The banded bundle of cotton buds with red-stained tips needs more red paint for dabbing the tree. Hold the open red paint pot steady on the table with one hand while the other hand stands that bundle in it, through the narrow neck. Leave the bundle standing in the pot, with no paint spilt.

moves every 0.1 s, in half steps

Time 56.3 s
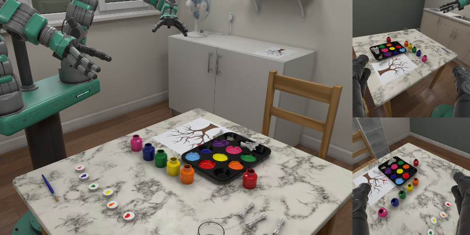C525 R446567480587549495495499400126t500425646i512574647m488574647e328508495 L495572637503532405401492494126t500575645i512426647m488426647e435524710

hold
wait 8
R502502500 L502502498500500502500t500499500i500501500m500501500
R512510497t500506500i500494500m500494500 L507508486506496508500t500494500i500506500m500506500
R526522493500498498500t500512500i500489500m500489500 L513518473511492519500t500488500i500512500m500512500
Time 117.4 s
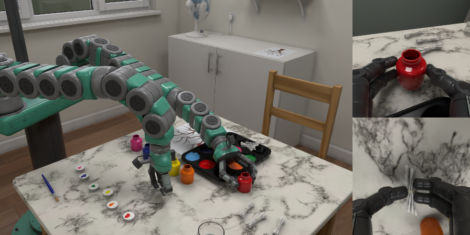C525 R489659451500600500458500591005t500487629i512510631m488510631e431578473 L554657460536532413407505463040t500529646i512471646m488472646e485617563

R510464502e516470511
R508476500
hold
hold
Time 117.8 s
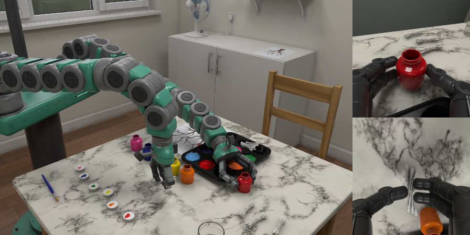C525 R491653451500600500458500591005t500487629i512510631m488510631e433574474 L554657460536532413407505463040t500529646i512471646m488472646e484617563

hold
R504490500500510496500
R508478500502520492500
R514468501505530488500
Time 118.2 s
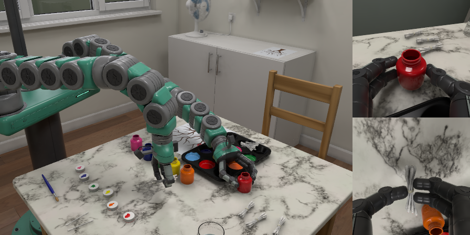C525 R492650451503600501464500593005t500487629i512510631m488510631e432571474 L554657460536532413407505463040t500529646i512471646m488472646e485617563

R516464501507538484500
R518462501509542482500
R520462501511544482500
R524468501511544482500
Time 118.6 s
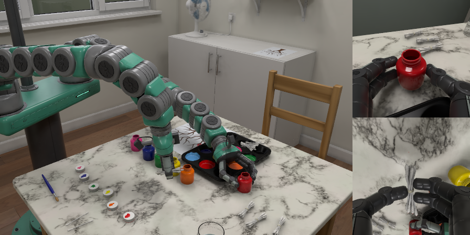C525 R496643452516599504494497600005t500487629i512510631m488510631e428562474 L554657460536532413407505463040t500529646i512471646m488472646e485617563

R520472503513544483500
R522472501515544481500
R520478501517544483500
R522478501519542483500
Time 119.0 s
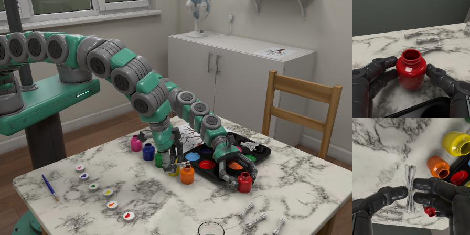C525 R501637452530595507525484595005t500487629i512510631m488510631e426554474 L554657460536532413407505463040t500529646i512471646m488472646e485617563

R522484503519542485500
R520484501521542485500
R522486503523540485500
R522488501525540485500
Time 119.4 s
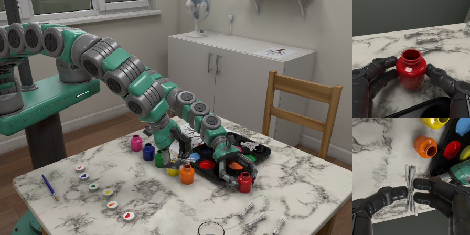C525 R506634453542590510548468582005t500487629i512510631m488510631e424550475 L554657460536532413407505463040t500529646i512471646m488472646e485617563

R524486501525540485500
R522490501527538485500
R522492501529538485500
R522492499529536485500
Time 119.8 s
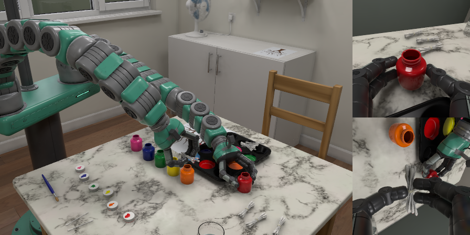C525 R511631453555583514564448557005t500487629i512510631m488510631e423549474 L554657460536532413407505463040t500529646i512471646m488472646e485617563

R522496501531536487500
R522498503533534488500
R522496501533534488500
R524496501535532488500
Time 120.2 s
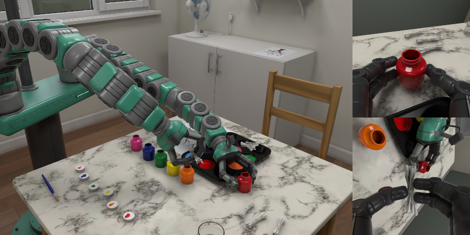C525 R517630453567572516569431520005t500487629i512510631m488510631e422551472 L554657460536532413407505463040t500529646i512471646m488472646e485617563

R524498501537530488500t500502500i500497498m500497498
R522500501537530488500
R524500503539530488500
R524500501539528488500
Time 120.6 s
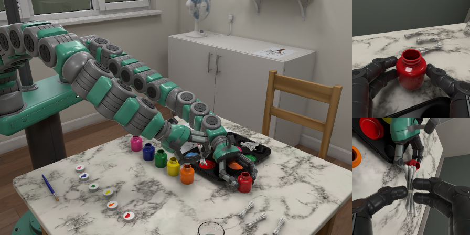C525 R522629454577561519564424484005t500487630i512509631m488510631e422555470 L554657460536532413407505463040t500529646i512471646m488472646e485617563

R524498499539526488500
R526498501541524488500
R526500501543524488500 Lt500492498i500506499m500504500
R526502503545522488500
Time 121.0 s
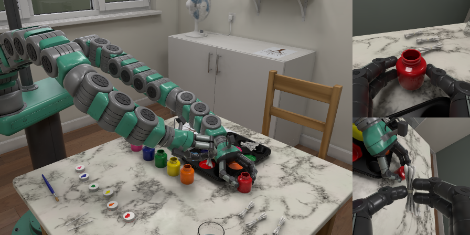C525 R528628454585548520551430451005t500487630i512509631m488509631e423562469 L554657460536532413407505463040t500529646i512471646m488472647e485617563

R528502503545520488500
R530502503545518490500
R532502503545516490500
R532502501545516488500
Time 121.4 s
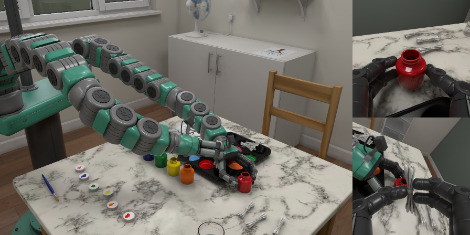C525 R534629455591535522539448424005t500487630i512509631m488509631e426571469 L554657460536532413407505463040t500529646i512471646m488472647e485617563

R534506504547514488500
R538506504547512488500
R542506506547512488500
R548512506545510490500
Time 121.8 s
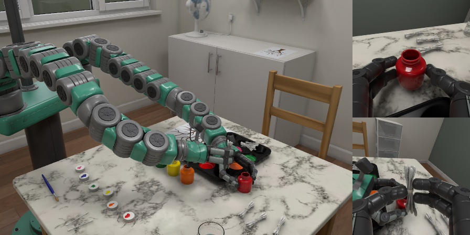C525 R543629456595520523528476407005t500487630i512509631m488509631e430584470 L554657460536532413407505463040t500529646i512471646m488472647e485617563

R554516509539508490500
R556520511530506491500t500503498i500499499m500498499
R555522513520504495500
R540526510512502497500
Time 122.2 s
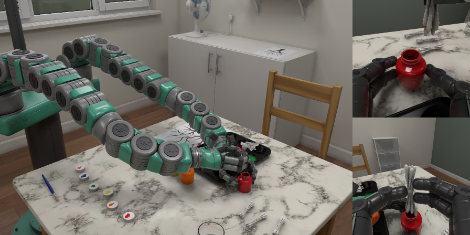C525 R554633458596511524524497403005t500487630i512510631m488510631e437601472 L554657460537532413407505463040t500529646i512471646m488472647e485617563

R524522507506502496500
R510514502
hold
hold
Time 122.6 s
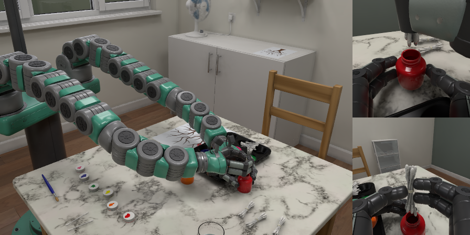C525 R557636459597509523523500403005t500487630i512510631m488510631e438608473 L554657460536532413407505463040t500529646i512471646m488472647e485617563

R502500500500500498500
hold
R502504500
R504508500
